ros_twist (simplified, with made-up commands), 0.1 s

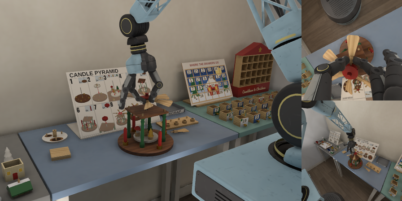R 662 27 213, -14 -12 -98, 46 87 -18, 6, tips 0 -18 175, 30 98 175, 0 12 177, -30 95 176. Camera -199 604 534, 78 -54 -30, -56 -83 3

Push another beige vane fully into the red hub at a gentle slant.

twist: {linear: {x: 0.024, y: -0.016, z: -0.001}, angular: {x: 0.00, y: 0.00, z: -0.04}}
gripper: {position: 0.000}
thumb: {thumb_x: 0.000, thumb_y: 0.000, thumb_z: 0.000}
index: {index_x: 0.000, index_y: 0.000, index_z: 0.000}
middle: {middle_x: 0.000, middle_y: 0.000, middle_z: 0.000}
ring: {ring_x: 0.000, ring_y: 0.000, ring_z: 0.000}
